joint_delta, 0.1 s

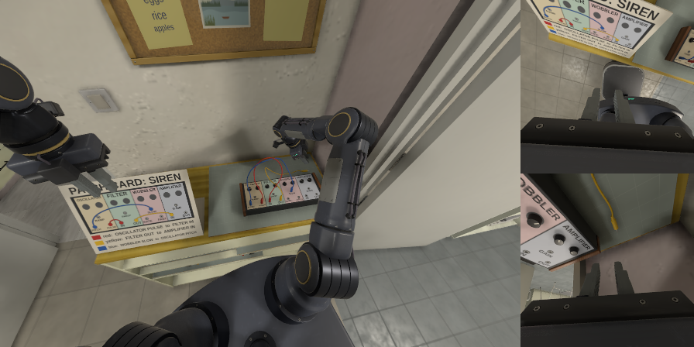R joints 23 45 15 77 -66 81 -40, 497 -460 139, -24 -52 -82, 84 -53 9, 22. L joints -32 4 -11 85 -18 98 19, 375 205 430, 0 0 -100, 0 -100 0, 22. Torso joints 517. Base. Camera 43 -30 746, 58 -24 -77, -39 -92 0

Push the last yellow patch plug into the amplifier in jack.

R464591462427450531479500 L500500500500500501500500 B500500500
